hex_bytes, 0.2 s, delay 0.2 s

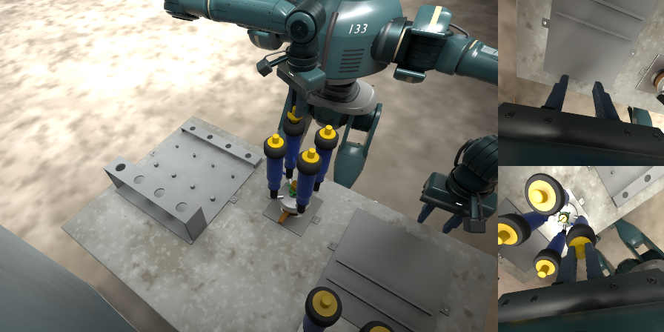R 91 463 554, -2 100 -1, -52 0 86, 15. L 376 587 309, -1 100 -1, -86 0 51, 40. Base. Camera 1537, -4 77 64, 100 5 0

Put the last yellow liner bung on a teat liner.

8017FD872800800800EC0800800800800800800A31800800800
